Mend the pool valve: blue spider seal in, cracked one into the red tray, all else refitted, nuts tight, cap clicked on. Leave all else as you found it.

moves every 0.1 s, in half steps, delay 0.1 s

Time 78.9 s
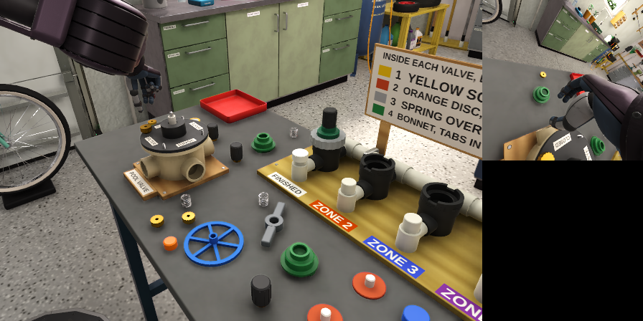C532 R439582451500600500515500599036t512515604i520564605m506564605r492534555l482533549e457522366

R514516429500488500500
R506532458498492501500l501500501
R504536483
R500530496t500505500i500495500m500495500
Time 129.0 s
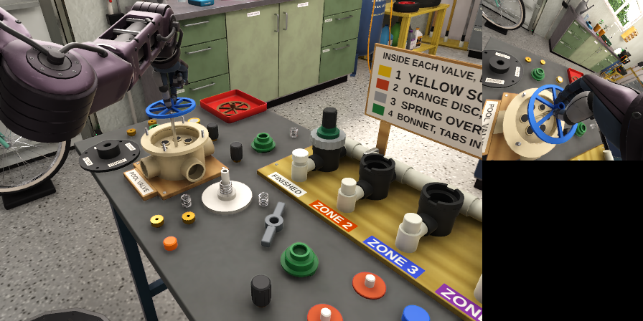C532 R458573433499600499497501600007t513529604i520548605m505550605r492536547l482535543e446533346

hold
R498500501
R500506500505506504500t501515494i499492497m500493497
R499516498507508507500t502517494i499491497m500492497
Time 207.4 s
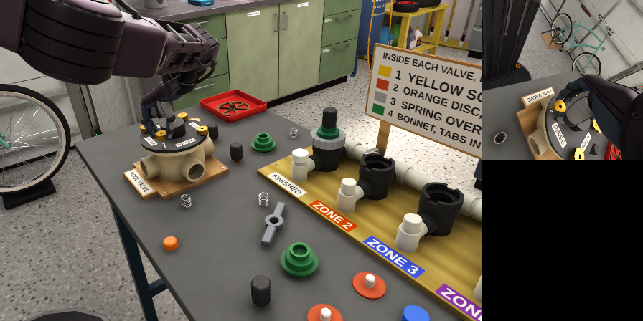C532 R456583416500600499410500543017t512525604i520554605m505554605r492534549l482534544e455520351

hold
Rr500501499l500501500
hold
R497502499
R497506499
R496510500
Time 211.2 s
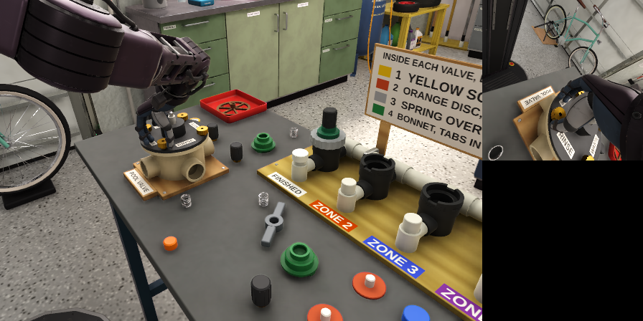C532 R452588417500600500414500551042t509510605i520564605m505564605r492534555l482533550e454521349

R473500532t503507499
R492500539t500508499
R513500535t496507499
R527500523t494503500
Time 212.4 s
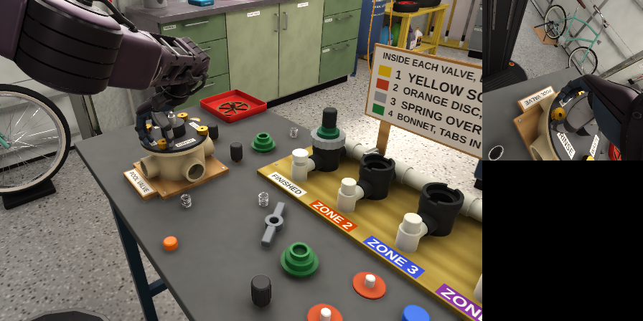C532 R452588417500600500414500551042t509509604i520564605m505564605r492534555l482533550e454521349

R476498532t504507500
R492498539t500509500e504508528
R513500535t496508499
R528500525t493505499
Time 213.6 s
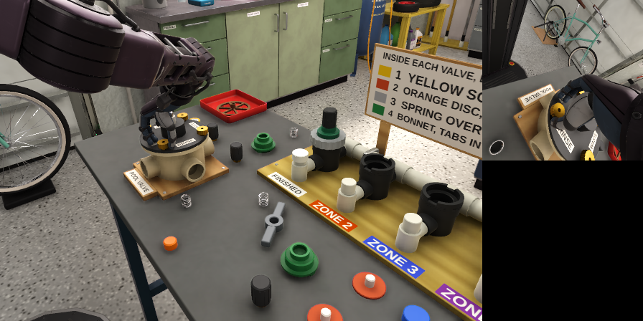C532 R454589417499600500414500551037t510514605i520564605m505564605r492534555l482533550e455522351

hold
R489498498
R473498491
R462498496
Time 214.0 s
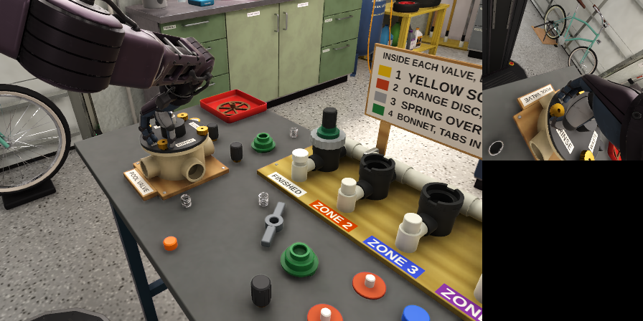C532 R454588418500600500414500551037t512514605i520564605m505564605r492534555l482533550e455521350

R459498510t502504500
R464500526500500500500t503508500
R476500537t503514499
R496498541t499518499
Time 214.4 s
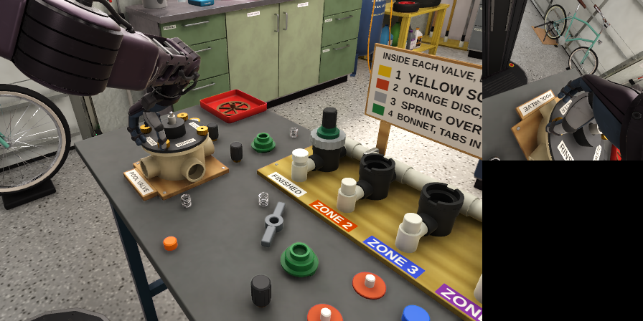C532 R448588418500600499414500551049t514502605i520564605m505564605r492534555l482533550e454522349

R513498539t495524499
R526498529503496501500t493527499
R534498512502490499500t488529498
R532498494502486499500t484528497
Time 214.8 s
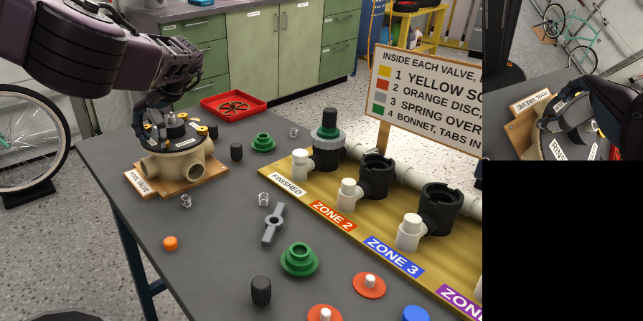C532 R450589421500600499414500552048t530503604i520564605m505564605r492534555l482533550e454524354

R527498480502484499500t477517498i500499500m500499500
R521498481503488501500t481497501i500495500m500495500
R515498493t486487502
R508498502t491486501i500496500m500495500
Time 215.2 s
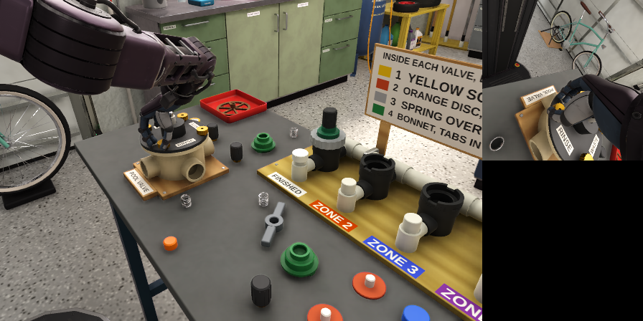C532 R455589417500600500410500544026t521523603i520562605m505563605r492534555l482533550e455523353

Rt498492500i500496500m500495500
Ri500496500m500495500
R499498498t500498500i500496500m500495500
Ri500495500m500495500
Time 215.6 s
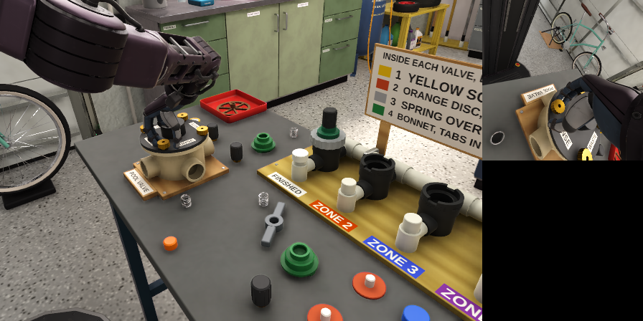C532 R456589417499600500410499543034t513510604i520557605m505556605r492534555l482533550e455522353

Rt500503500i500499500m500499500
Rt500508500i499498499m500498499r500500499l500500499
Rt501512499i499496498m500497498r500500498l500500498
Rt501513498i499494498m500495497r500500497
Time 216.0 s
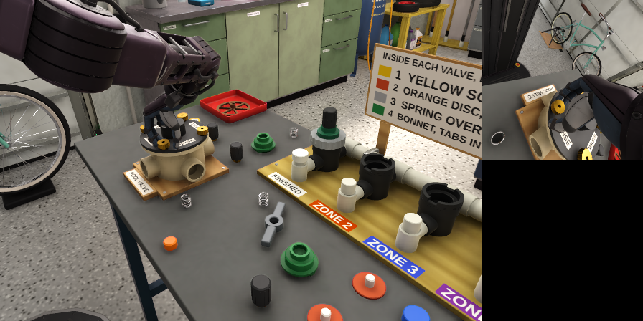C532 R456588417499600500410499543031t513512604i520556605m505554605r492534555l482533550e455522353

Rt501517496i499491497m500492496l500500498
Rt502522494i498487496m499488495r500500498l500500498
Rt502519494i498487496m499488495r500500498
Rt502521493i498484495m499485494r500500498l501500498
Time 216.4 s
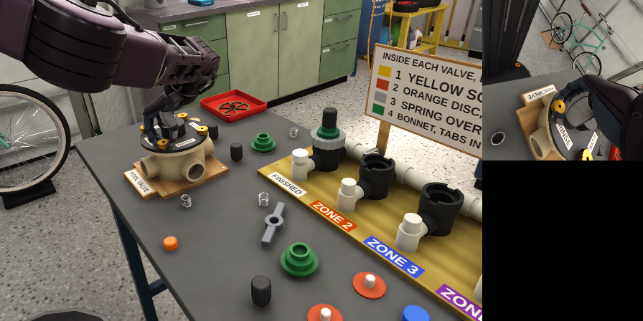C532 R456589417499600500410499543017t514524603i520554605m505552604r492534552l482533547e455522353

R500500500499518498500t502521492i498483495m500485494r500500498
R500500500499554498500r500500498l500501498e497478459
R502500499500582500500r499500498l500500498
R501500497500594500500t501522491r499500498l500500498
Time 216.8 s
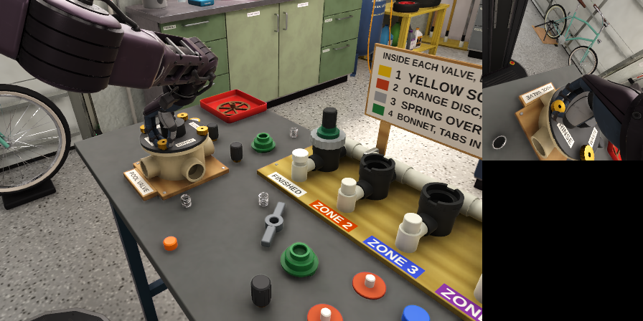C532 R456588417500600500418500557015t514524603i520553605m504551605r492534550l483533545e454521349

R499500498500574500500
R500500500502538499500
hold
Rt505523491m500485493r500501499l500501499
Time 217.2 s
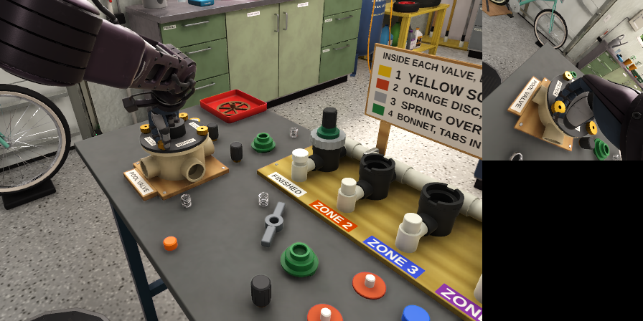C532 R456588417500600500454500589015t511524603i520552605m504551605r491534548l482533544e453516340

hold
R502500499500506500500
R502502499499530498500
R502502499499556498500t506523491r500501500l500501500
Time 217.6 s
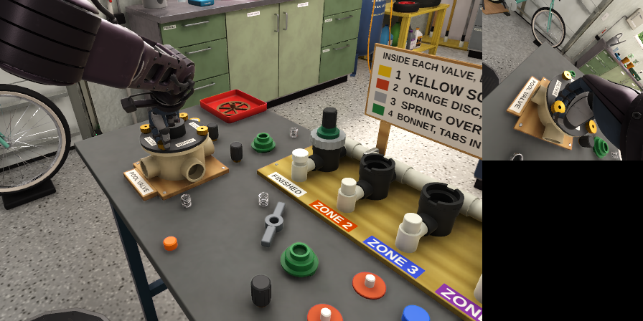C532 R456588417500600500456500590015t511524603i520552605m506551605r492534547l482534543e453516340

R501500497500570500500
R501500497500570500500e488498474
R499500498500548500500
Rt510523491r500501499
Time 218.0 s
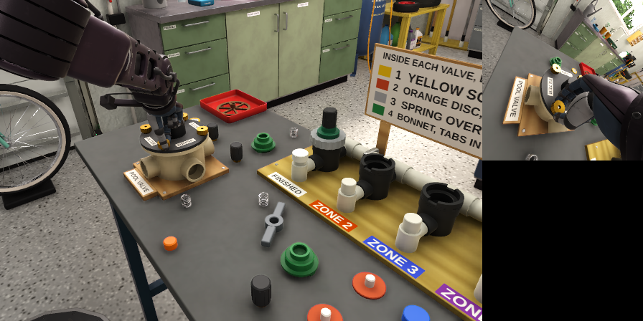C532 R456588417500600500497500600015t509524603i521552605m506551605r492535547l482535543e452513336

hold
R500500500500502500500
Rt512523491m498484492
hold
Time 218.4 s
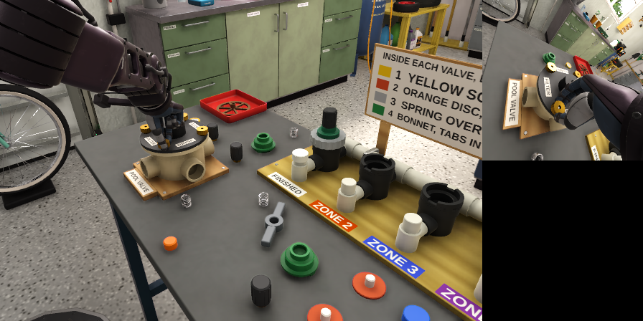C532 R456588417500600500505500600015t508524603i521551605m506551605r492536547l482535543e451514335

Rt508514496i498492497m500491496
Rt500501500i500499500m503500500
Rt499498500i500502500m503504501
Rt499496500i500504500m501505500
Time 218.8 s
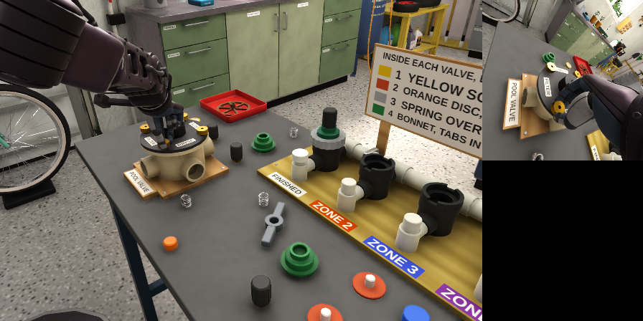C532 R456588417500600500505500600015t509523603i521552605m505551605r492536547l482535543e451514335

R499494498t500499500i499501500m501501500
R498482501t500498500i500502500m500502500
R505472497500508500500t502488501i500515500m500515500r500500501l500500502
R520470487500520500500t503489501i499516499m499516499r500498505l500498504
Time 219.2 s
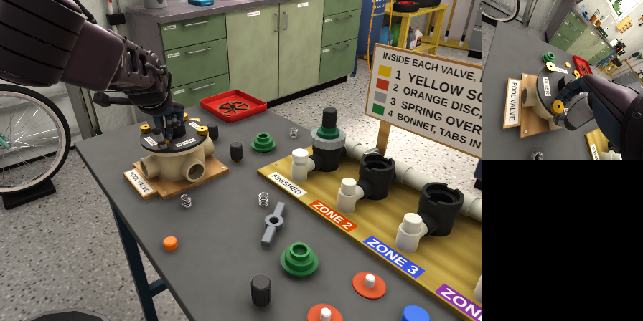C532 R456587417500600500506500600022t508521603i521556606m506555606r492536547l482535543e451513334

R536478474500530500500t503491501i499511499m500512499r500499504l500499503
R549490469500536500500t503497500r500499506l501498504
R555500464500538500500t502499500i500499500l500500502
R555508464500538500500m500499500r500499504
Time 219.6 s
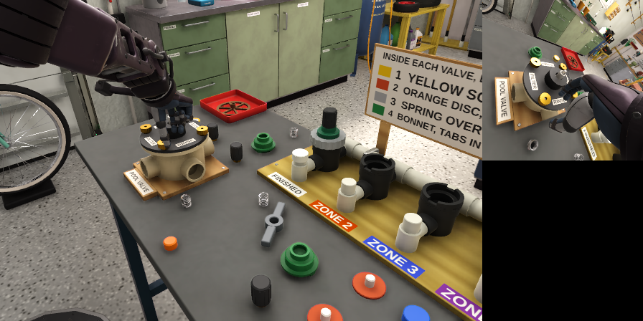C532 R463583412500600500525500597046t511510604i520569605m506569605r492535551l482534546e451508331

R555512464499538498500r500500502l500500501
R554516465499538498500l501499502
R555518464500540500500r500500501
R555520464500540500500
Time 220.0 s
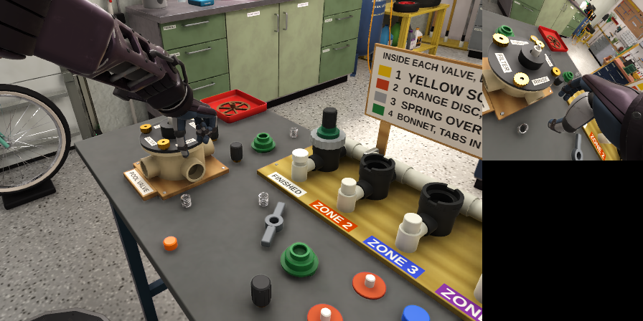C532 R475585405500600500550500587046t512510604i520569605m506568605r492534555l482533549e450506329

R554520465499538498500
R552522466499538498500
R552524466499538498500
R552524466500540500500
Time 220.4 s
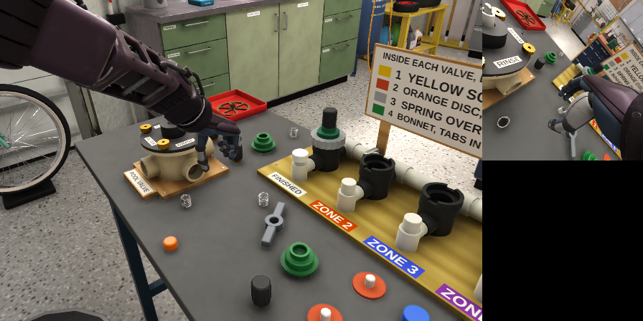C532 R487589397500600500572500570046t512510604i520569605m506568605r492534556l482532550e450508329

R552526466500540500500
R552526466499538498500
R550530467499538498500
R548532471499538498500
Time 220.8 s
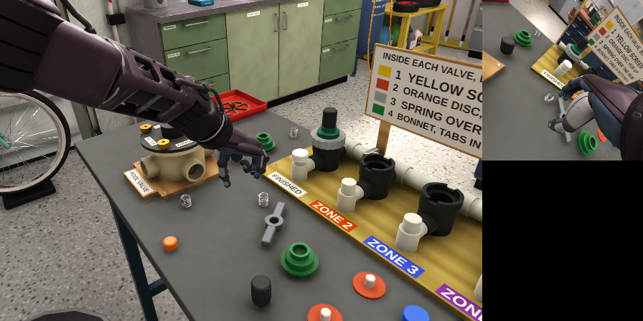C532 R498595390499600500588500547046t512510604i520569605m506568605r492534556l482532550e449514330

R545536471499538498500
R544540472499538498500
R535540477500534500500
R520534487500526500500
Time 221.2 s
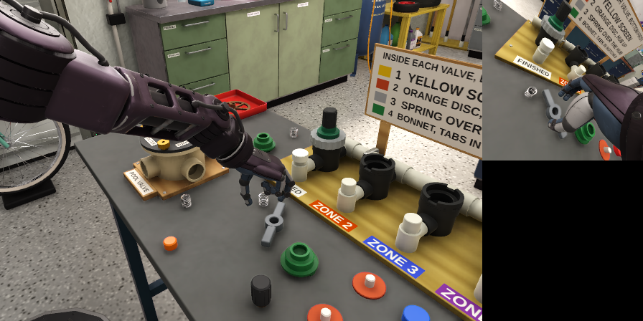C532 R508602383500600500598500522046t512510604i520569605m506568605r492534556l482532550e447523335

R508524495499516498500
R500512500
R498502501
hold
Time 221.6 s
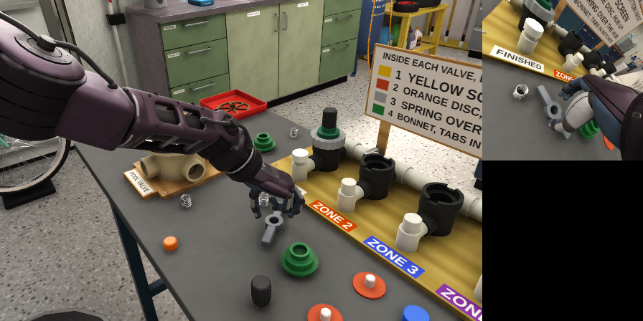C532 R511608381500600500600500509046t512510604i520569605m506568605r492534556l482532550e446529339

hold
R498508501
R497520502
R497526502
R497522499t500506500i500495500m499495500
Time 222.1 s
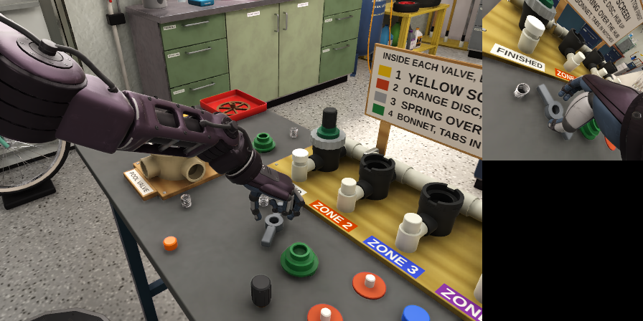C532 R511610382500600500600500509046t512510604i520569605m506568605r492534556l482532550e446530340

R497514499
Ri500495500m500495500
Rt500504500i500495500m500496500
Rt500503500i500495500m500496500
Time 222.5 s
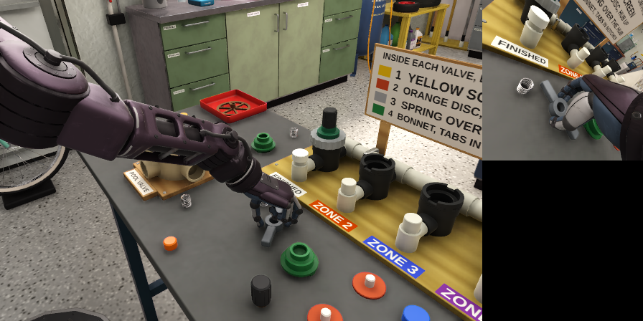C532 R511613381500600500600500509036t513515604i520564605m505564605r492534556l482532550e445532342

Rt500503500i500495500m500496500
Rt500503500i500495500m500496500
Rt500499500i500495500m500501500
Rt500503500i499499500m500499500
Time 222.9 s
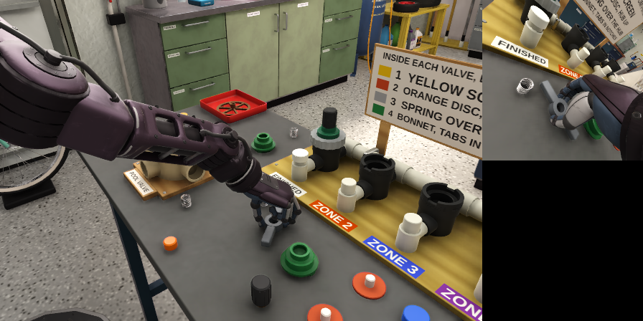C532 R511613381500600500600500509029t513517604i520558605m505560605r492534556l482532550e445532342

Rt501511498i499497499m500496499r500500498l500501499
R498492501t502517496i499495498m500493498l500500498
R498480501t501513497m500495498r500500497l501500498
R498458501t501512497i499493498m500493498l501500498
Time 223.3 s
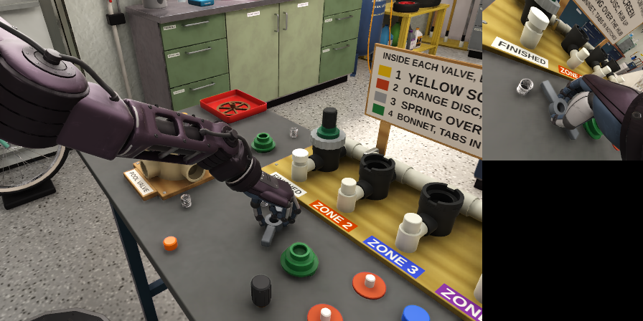C532 R511612382500600500600500509027t513519604i520558605m505559605r492534554l482533548e445532341

R498436501r500500498l501500498e517450470
R495426503500496500500t501513497i499492499m500492498r500500498l500500498
R489430509500490500500t501516496i499492498r500500498l500500498
R476434525500482500500t501518496i499491498m500491497r500500498l500500498
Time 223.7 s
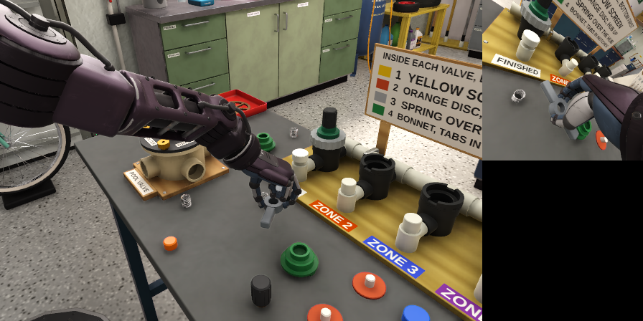C532 R510600382500600500599500511027t513519604i520558605m505559605r492534552l483533546e448524336

R456436543500474500500r500500498
R440440558501468502500r500500498l500501498
R432446565501464502500m499491497r500500498
R429452570500462500500
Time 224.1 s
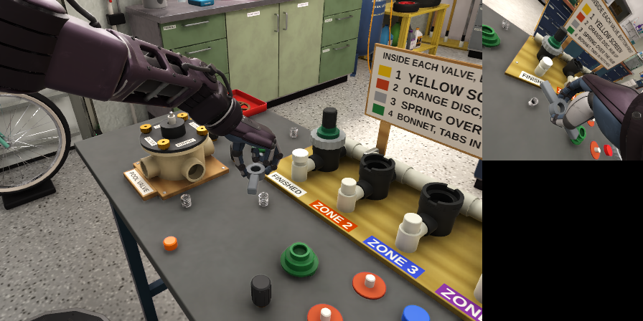C532 R501588391500600500596500529026t512519604i520557605m506559605r492534549l482533544e449514331

R428456573500464500500
R428458573501464502500r499501499l500501499
R426460574501464502500
R425464572500464500500
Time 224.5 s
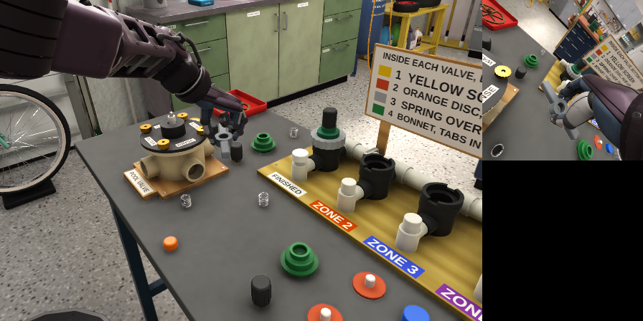C532 R486579405500600500585500553026t513519604i520557605m505559605r492534548l482534543e450511331

R426468574500464500500
R425470575501464502500r500501499
R423474576501464502500
R426482574500464500500
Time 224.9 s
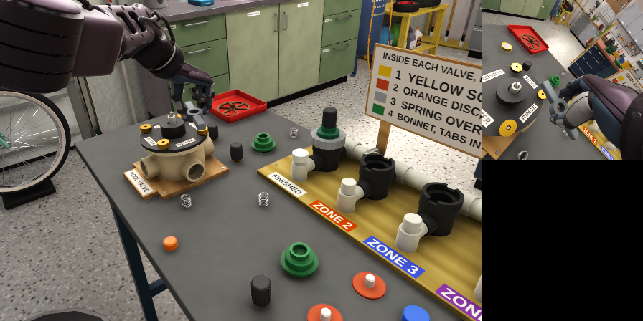C532 R471572420500600500568500573026t513519604i520557605m505559605r491535547l482535543e451515336

R435494566500468500500
R450506549500476500500
R469516530500484500500
R486516511
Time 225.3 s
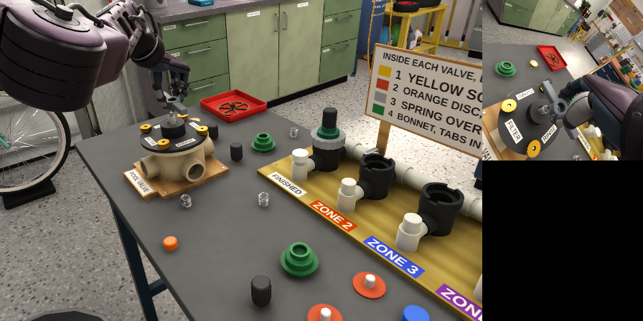C532 R460572432500600500552500585026t513519604i520557605m505559605r491535547l482535542e451524344

R495510503
R498502501501500502500
hold
R498498501
